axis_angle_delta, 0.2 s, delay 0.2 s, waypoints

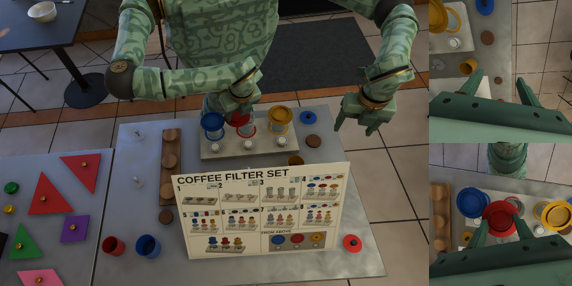R 368 -42 158, -20 -4 -98, -18 98 0, 53. L 543 240 197, -1 0 -100, 47 88 -1, 72. Base. Camera 867 -176 838, -52 5 -85, 24 97 -9

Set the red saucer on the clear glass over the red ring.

right position: -0.8 2.1 -0.7; rotation: 0.21 -0.93 0.31 0.2; gripper: 4.5
left position: 0.0 0.0 0.0
base: 0.0 0.0 0.0
